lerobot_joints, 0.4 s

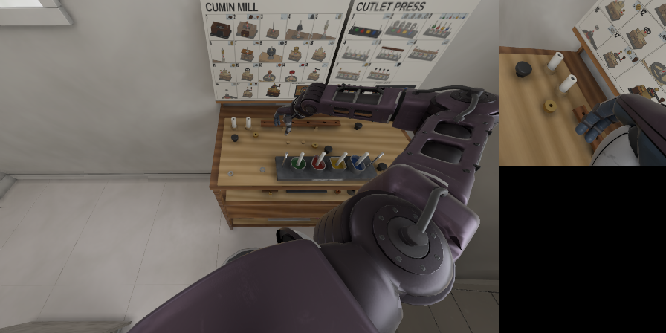R joints 93 84 -109 109 63 -44 39, 458 -379 150, -4 0 -100, 100 -4 -4, 46, tips 13 10 104, 20 69 105, 5 69 105, -8 33 56, -18 33 50. Torso joints 762. Base. Head -30 57. Camera 111 -38 610, 47 -27 -84, -50 -87 0
{"j1.pos": 92.7, "j2.pos": 84.2, "j3.pos": -109.4, "j4.pos": 108.6, "j5.pos": 62.7, "j6.pos": -44.3, "j7.pos": 39.1, "grip.pos": 58, "thumb_x.pos": 12.7, "thumb_y.pos": 9.7, "thumb_z.pos": 103.9, "index_x.pos": 19.7, "index_y.pos": 68.8, "index_z.pos": 105.2, "middle_x.pos": 4.9, "middle_y.pos": 68.8, "middle_z.pos": 104.9, "ring_x.pos": -8.2, "ring_y.pos": 33.4, "ring_z.pos": 55.6, "little_x.pos": -17.8, "little_y.pos": 32.8, "little_z.pos": 49.8, "t1.pos": 762.3, "forward.pos": 0.0, "left.pos": 0.0, "turn_left.pos": 0.0, "pan.pos": -29.8, "tilt.pos": 57.3}

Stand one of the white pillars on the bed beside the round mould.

{"j1.pos": 88.9, "j2.pos": 64.7, "j3.pos": -107.3, "j4.pos": 93.0, "j5.pos": 60.4, "j6.pos": -44.3, "j7.pos": 49.6, "grip.pos": 58, "thumb_x.pos": 12.8, "thumb_y.pos": 9.8, "thumb_z.pos": 103.9, "index_x.pos": 19.6, "index_y.pos": 68.9, "index_z.pos": 105.2, "middle_x.pos": 4.8, "middle_y.pos": 69.6, "middle_z.pos": 104.8, "ring_x.pos": -8.2, "ring_y.pos": 33.3, "ring_z.pos": 55.6, "little_x.pos": -17.6, "little_y.pos": 32.8, "little_z.pos": 49.8, "t1.pos": 762.3, "forward.pos": 0.1, "left.pos": 0.1, "turn_left.pos": 0.0, "pan.pos": -29.8, "tilt.pos": 57.3}
